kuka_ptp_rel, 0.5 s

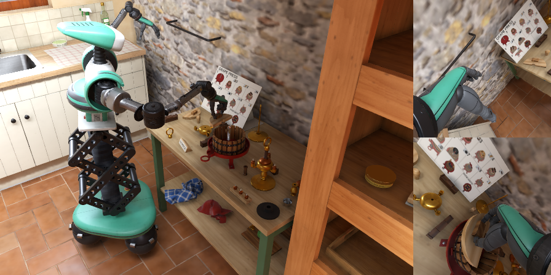R joints 86 57 -77 94 72 -62 9, 600 -243 959, 2 -14 -99, 89 46 -4, 23, tips 15 21 124, 14 73 125, 6 45 63, -10 43 56, -22 41 51. L joints -1 81 57 109 88 -103 12, 377 461 1192, 0 0 -100, -100 0 0, 96, tips 15 12 123, 21 -106 124, 4 -106 125, -13 -107 122, -28 -104 102. Torso joints 244. Base. Camera 40 -1794 1889, 25 80 -55, 95 -31 -1

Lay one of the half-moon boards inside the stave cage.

R: PTP_REL {A1 -1.24, A2 -0.72, A3 -2.03, A4 -3.47, A5 -4.03, A6 1.83, A7 5.70}
R: GRIP(7.9)
L: PTP_REL {A1 0.01, A2 -0.08, A3 0.03, A4 0.02, A5 -0.03, A6 -0.04, A7 -0.04}
